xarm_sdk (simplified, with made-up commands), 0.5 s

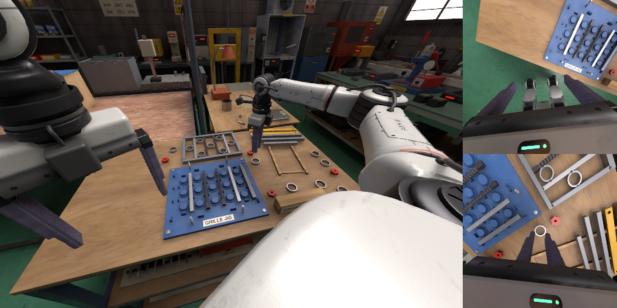R 452 -507 939, 0 1 -100, 33 -94 -1, 27. L 372 -22 1093, 0 0 -100, 0 -100 0, 128. Base. Head -43 39. Camera 132 -59 1342, 57 -53 -63, -68 -73 0
right.set_servo_cartesian([452.4, -507.2, 939.2, -179.6, 0.0, 19.1])
right.set_gripper_position(181)
left.set_servo_cartesian([372.1, -22.0, 1092.8, -180.0, 0.0, 0.0])
left.set_gripper_position(850)
base.move(0.0, 0.0, 0.0)
head.move(-43.2, 39.2)

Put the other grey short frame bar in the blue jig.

right.set_servo_cartesian([443.8, -634.8, 939.2, -179.9, 0.2, 44.5])
left.set_servo_cartesian([372.0, -21.9, 1092.9, -180.0, 0.0, 0.0])
